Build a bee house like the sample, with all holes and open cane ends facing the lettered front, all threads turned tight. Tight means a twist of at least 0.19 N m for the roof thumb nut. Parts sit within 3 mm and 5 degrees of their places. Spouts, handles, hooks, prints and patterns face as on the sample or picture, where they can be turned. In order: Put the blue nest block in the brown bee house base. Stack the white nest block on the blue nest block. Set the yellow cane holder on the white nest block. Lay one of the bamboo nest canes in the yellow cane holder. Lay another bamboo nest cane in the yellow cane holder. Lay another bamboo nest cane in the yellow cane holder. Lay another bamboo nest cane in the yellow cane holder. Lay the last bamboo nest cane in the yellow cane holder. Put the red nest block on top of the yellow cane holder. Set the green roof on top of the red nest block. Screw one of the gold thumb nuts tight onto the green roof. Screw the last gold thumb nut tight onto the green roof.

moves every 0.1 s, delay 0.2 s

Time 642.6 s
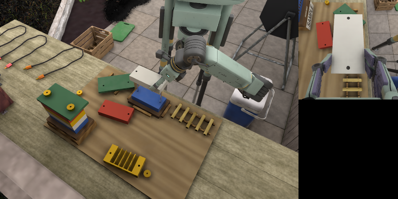C553 R510658394458587527554500584074e608658386

R501510500
R501508501
R500506500
hold
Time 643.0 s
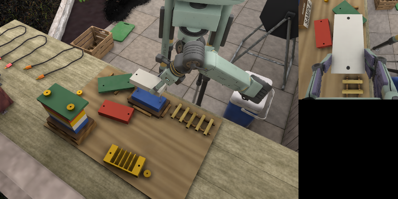C553 R510662394458587527554500584074e609662387

R500501500
hold
R500500500
hold
R500500500
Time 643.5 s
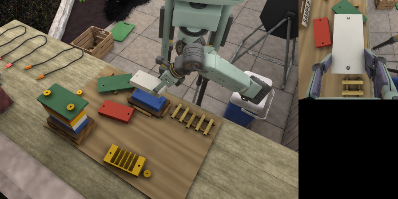C553 R510664394458587527554500584074e610663387

R500503500
R500507500
R500516500
R500524500
R500530500
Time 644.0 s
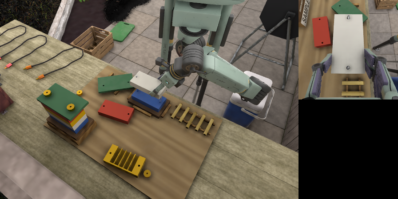C553 R510666394458587527554500584074e610664387

R500531500
R500527500
R501521500
R501513500
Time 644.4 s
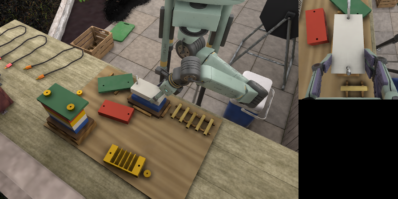C553 R510679394458586527554500584074e611673389

R500506500
hold
hold
R500500500500500500516
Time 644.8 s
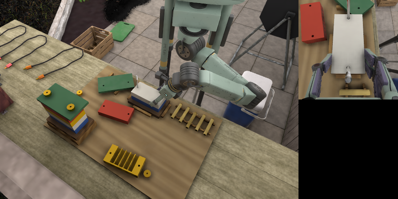C553 R510684394458586527554500584074e612677391

hold
hold
hold
hold
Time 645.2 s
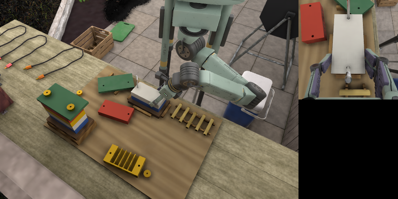C553 R510684394458586527554500584082e612678391

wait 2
R500496500
R500490500
R500479500
R500468500
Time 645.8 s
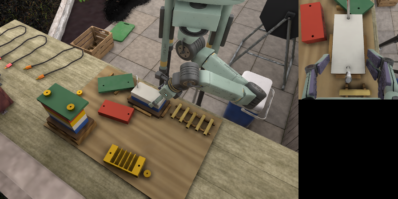C553 R510683394458586527554500584090e612677391

R500459500
R499454498
R496457493
R493465486
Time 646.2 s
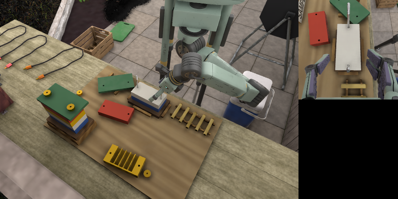C553 R510671394458587527554500584090e611668388

R489475480
R487485478
R490494482
R493498487
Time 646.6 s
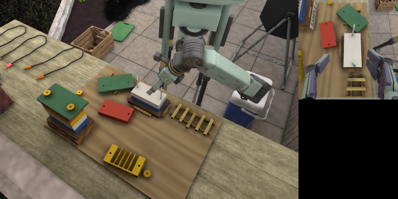C553 R508656388458587527554500584090e605657383

hold
R499500498
hold
hold
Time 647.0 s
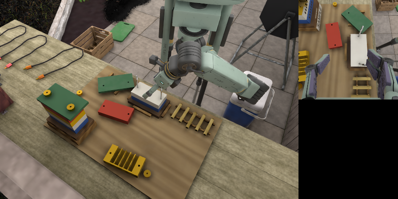C553 R504654383458586527554500584090e601655381

R498502496500499500505
R495504490
R491509479
R487514468500499500500
R482518459
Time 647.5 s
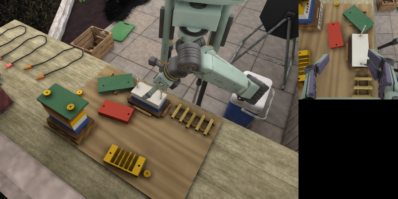C553 R503655381458586527553500585095e601655381

R480520454500498500500
R479521452500497500500
R479521452
R477521451499497500500
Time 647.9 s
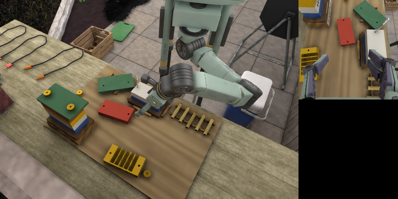C553 R496662365457586527552499585095e593658376

R477521451499496500500
R478522452499494500500
R480524455498494500500
R482527461498494501500
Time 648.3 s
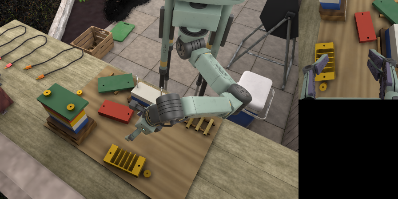C553 R487670345456586526549499587095e582659371

R486527469499495501500
R492521479
R496513489
R498506496499499500500
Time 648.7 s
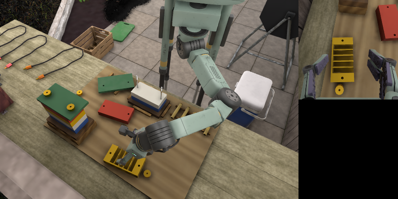C553 R480681329454586522542499591095e573661368

hold
hold
hold
R500502500
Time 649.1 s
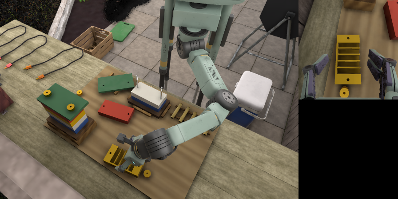C553 R478685326454586521541500591095e571663368

R500506500
R500514500
R500519500
R500521500
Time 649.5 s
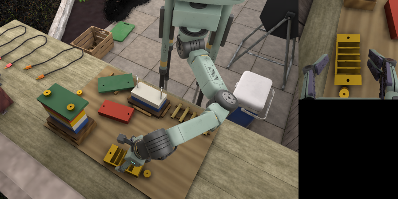C553 R478686326454586521541500591095e572663368

R500519500499500500500
R500513500
R500507500
hold
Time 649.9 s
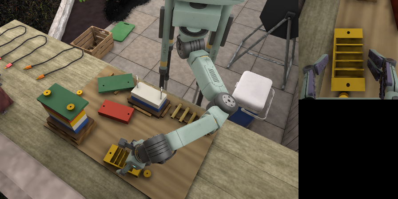C553 R479695326454587520541500591095e573668369

hold
R500500500500500500460
R500500500500500500460
R500500500500500500460
R500500500500500500460
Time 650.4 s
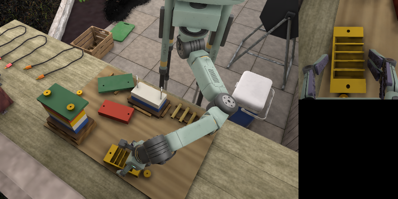C553 R479696326454587520541501591095e573669369

R500500500500500500460
R500500500500500500460
R500500500500500500490
R500500500500500500490
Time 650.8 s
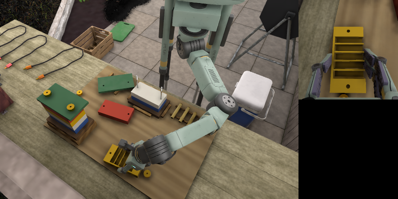C553 R479696326454587520541501591074e573669369

R500500500500500500490
hold
hold
hold
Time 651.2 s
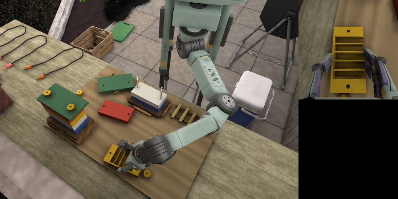C553 R479696326454587520541501591074e573669369

R501495502
R502490505500501500500
R504481512
R508474521500502500500
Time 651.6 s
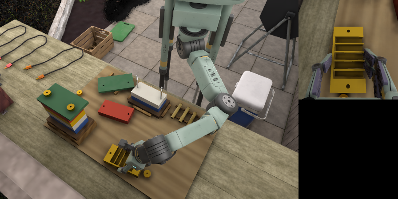C553 R479695326454587520541501591074e574669369

R512470531500503500500
R514469539501504500500
R515470544501503500500
R515471545501503500500
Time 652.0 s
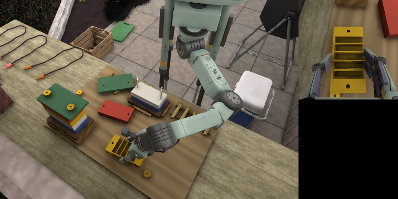C553 R482686334455587520543501590074e579665370

R515471544
R515470544501502500500
R515471545501502500500
R515471546501503500500
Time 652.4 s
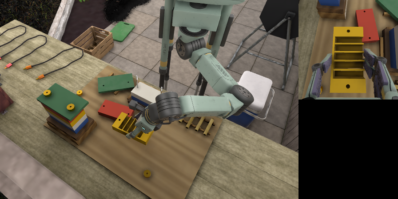C553 R488673353455587522546501589074e588661374

R516471546
R516473547501502500500
R514478548501503500500
R513483547501503500500
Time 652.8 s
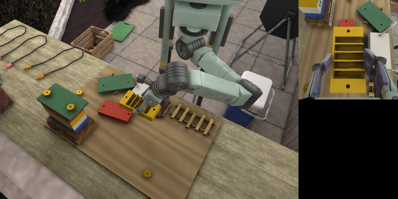C553 R495661372456587523548501588074e596656377

R512490544501503500500
R510497539501503500500
R506501527
R503502515501502501500
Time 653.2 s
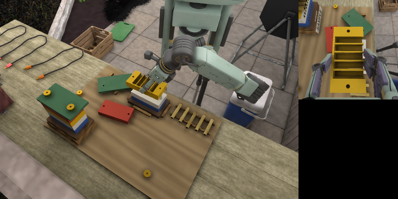C553 R501654391457587524551501586074e601653381

R501502506
hold
hold
R500499500
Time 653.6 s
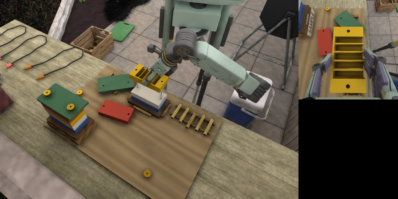C553 R502655399457586526553501585074e603654382

hold
R500500500
R500502500
R500504500
R500506500
R500509500
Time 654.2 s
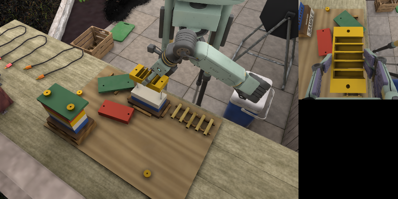C553 R502655399457586526553501585074e603654382

R501510500
R501511500
R500511500
R500510500500500499500
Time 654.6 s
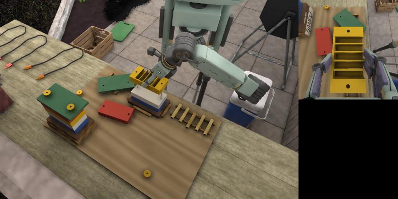C553 R502659399457586526553501584074e604657383

R500509500
R500506500
R500503500
hold
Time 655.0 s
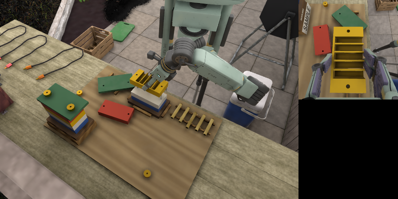C553 R502663399458587526553501585074e604659383

hold
R500504500
R500508500
R500516500
R500522500
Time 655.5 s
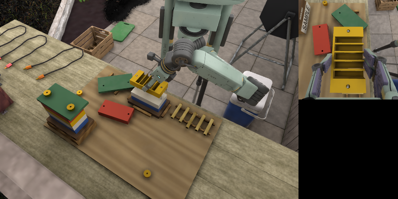C553 R502665399458587526553501585074e605660383

R500523499
R501520500
R501514500
R500507500
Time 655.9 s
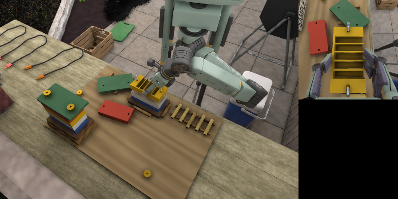C553 R502673399457587526554501584074e606666384

hold
hold
hold
R500500500500500500515
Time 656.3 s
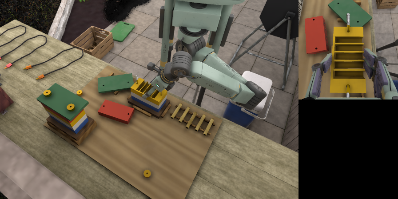C553 R502677399457587526553501585074e607669385

hold
hold
hold
hold
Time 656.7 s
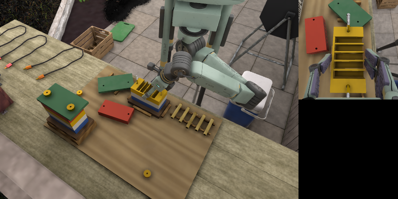C553 R502677399457587526553501585085e607669385

hold
R500498500
R500493500
R500487500
R500481500
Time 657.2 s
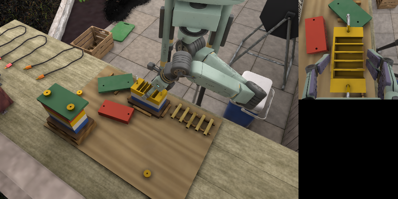C553 R502676399457587526553501585089e607669385

R500479500
R500484500
R500491500
R500496500
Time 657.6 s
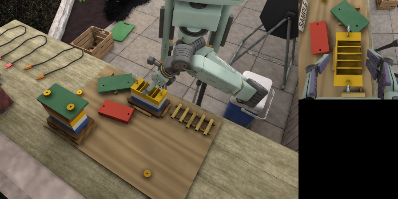C553 R503668399457587526553501585089e605664384

hold
hold
hold
R502496500501498498460
R505491500503494496460
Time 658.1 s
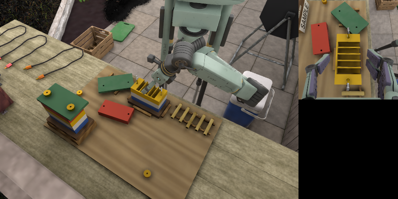C553 R503667399458587526553501585089e605662383

R512483499505489491460
R518476499507484486460
R522472498509479482460
R525473496509476480460
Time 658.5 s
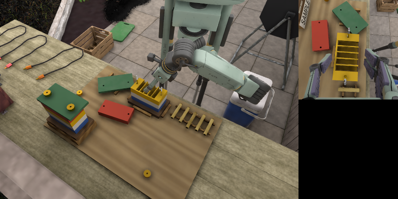C553 R505663399461588526546494589076e606657384

R526482493508475479465
R526495491507476479500
R526510488505475478500
R524523486504475478500e505475517
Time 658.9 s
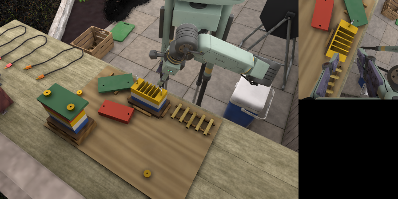C553 R515653397477594527511475596041e608637390

R521535484502474478500e502477515
R519542484501472478500
R516544486499470479500
R514544488498470480500e495497496
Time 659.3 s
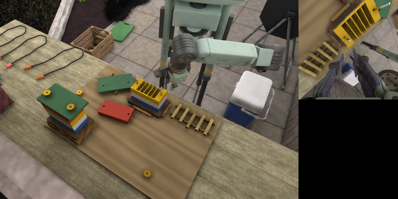C553 R525661391498596529466472590024e610626397

R510541490496473482500e494503491
R507537492496477485500e494506490
R505527495497483490500e497509492
R503516497498491495500e500510494
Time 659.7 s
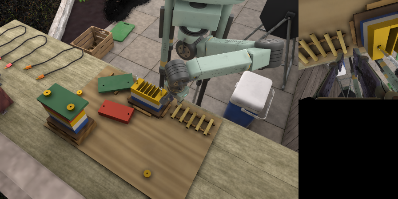C553 R531680386514595529426490567024e608624397

R501507499498496498500e501507497
R500502500
hold
hold
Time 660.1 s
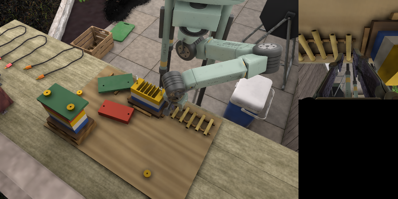C553 R533688384518594529415500553024e607627394

R500503501
R500507501
R500513502
R501516503501500500500
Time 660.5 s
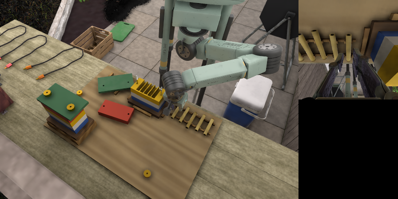C553 R532688384518594528416500554024e608627394

R501514502
R501508501
R500503501
hold
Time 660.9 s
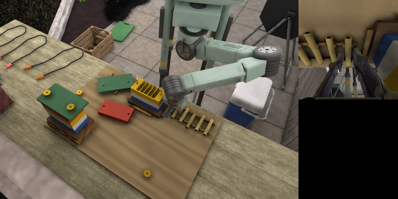C553 R533694385518594529416500554024e608630393

hold
R500500500500500500477
hold
hold
hold
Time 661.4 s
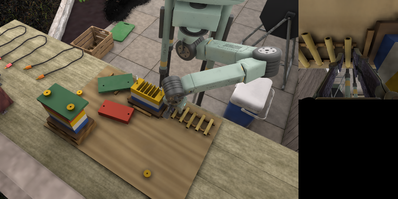C553 R533695386518594529416500554023e608630393

hold
hold
hold
hold
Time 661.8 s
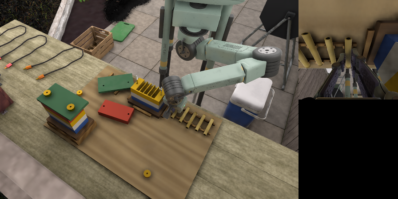C553 R533695386518594529416500554013e608630393

hold
hold
R500496500500503501500
R500490502500506503500
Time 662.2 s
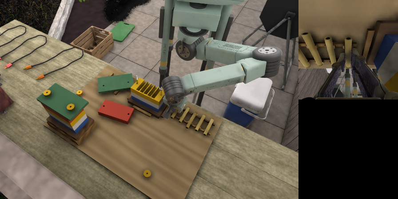C553 R533695386518594529416500554013e608630393

R501481504500514506500
R502474506501522508500
R502469508501529510500
R502467510501534511500
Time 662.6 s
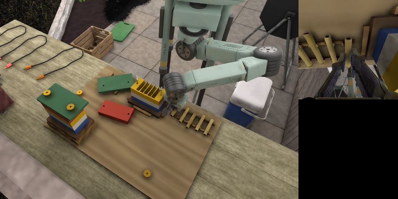C553 R533691386517595527422496562013e610630395

R502468511501537511500e507497508
R501470511501538511500e505494508
R499472513500539510500e504491508
R498474514500540510500e502497504
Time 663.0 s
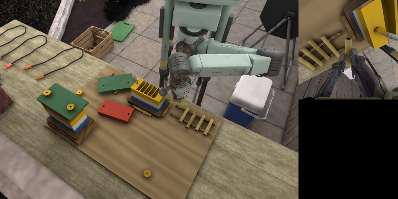C553 R534678390513597521460486590013e613632397

R494478516500539509500e499495502
R489481519500540508500e493500493
R482486522499540507500e488493491
R476492523499540507500e482494485
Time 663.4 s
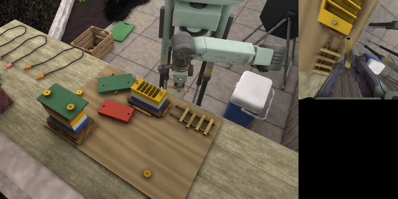C553 R533666396509599514518485597013e614630399

R472497523499540506500e474500476
R470500520499540506500
R470501514499540505500
R471501510498541505500e468501478
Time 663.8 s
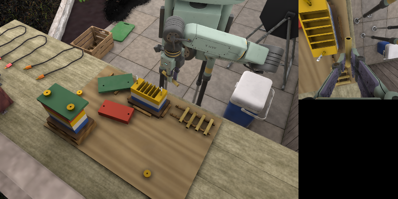C553 R523662406505600507571491570013e606628393

R472501507497540504500e471496484
R473501504496540504500e470501483
R473502501496539503500e473499487
R474503499496538503500e474502488
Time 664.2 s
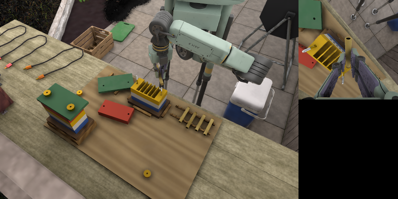C553 R511663411502600502598498519013e592629382

R475504498495535502500e472508485
R478506496496529502500e479505490
R484506495497520501500e490497498
R491504496498512501500e498494502
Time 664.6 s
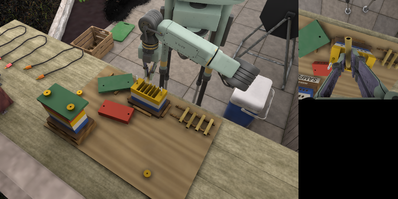C553 R500664411498600496594501465013e579631376

hold
R499501500
R500501500500500500500
R500500500
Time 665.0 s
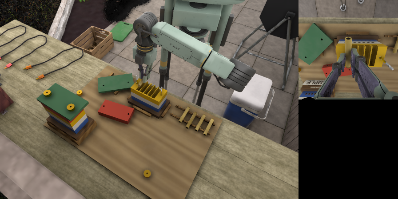C553 R495666409496600494584500446013e577629376

R500500500
R500502500
R500504499
R499508497
